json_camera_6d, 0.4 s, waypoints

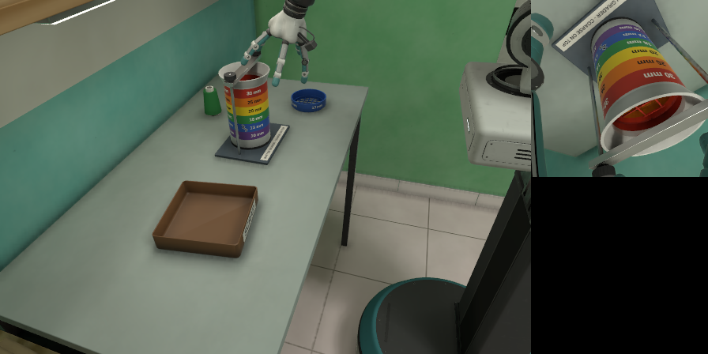R 27 -313 1057, -29 67 68, -89 -45 6, 158, tips 0 -90 147, 112 -37 129, 53 73 147, -53 73 147, -113 -37 129. Camera 671, -6 -79 -61
{"arm": {"position": [0.027, -0.313, 1.057], "rotation": [-0.346, 0.593, -0.727, -0.892, -0.448, 0.059], "gripper": 0.158, "thumb": [0.000, -0.090, 0.147], "index": [0.112, -0.037, 0.129], "middle": [0.053, 0.073, 0.147], "ring": [-0.053, 0.073, 0.147], "little": [-0.113, -0.037, 0.129]}}

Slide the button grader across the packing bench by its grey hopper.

{"arm": {"position": [-0.050, -0.313, 1.092], "rotation": [-0.346, 0.593, -0.727, -0.912, -0.396, 0.111], "gripper": 0.158, "thumb": [0.000, -0.090, 0.147], "index": [0.112, -0.037, 0.130], "middle": [0.053, 0.073, 0.147], "ring": [-0.053, 0.073, 0.147], "little": [-0.112, -0.037, 0.130]}}
